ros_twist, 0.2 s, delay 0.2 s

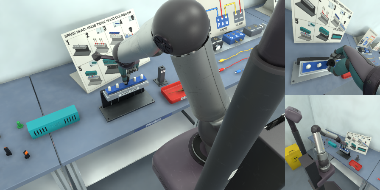R 499 81 1029, 0 1 -100, 84 -54 0, 20, tips 16 29 124, 24 64 126, 5 64 125, -10 43 56, -22 42 51. Base. Camera -160 380 1657, 61 -35 -71, -49 -87 1

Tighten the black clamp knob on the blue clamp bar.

twist: {linear: {x: 0.001, y: -0.002, z: 0.001}, angular: {x: 0.03, y: 0.00, z: -2.13}}
gripper: {position: 0.005}
thumb: {thumb_x: 0.000, thumb_y: 0.000, thumb_z: 0.000}
index: {index_x: 0.000, index_y: 0.000, index_z: 0.000}
middle: {middle_x: 0.000, middle_y: 0.000, middle_z: 0.000}
ring: {ring_x: 0.000, ring_y: 0.000, ring_z: 0.000}
little: {little_x: 0.000, little_y: 0.000, little_z: 0.000}
cmd_vel: {linear: {x: 0.000, y: 0.000}, angular: {z: 0.00}}
